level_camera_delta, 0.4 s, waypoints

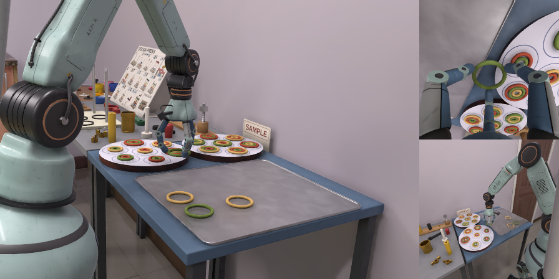R -69 351 1169, 0 100 -1, -45 1 89, 63, tips 0 -39 146, 34 20 147, -35 20 146. Base. Camera 419, 1 26 96, 100 -5 0

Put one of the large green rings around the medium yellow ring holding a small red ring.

R425501572501500501485t500502499i497498499m503498499 B500500500
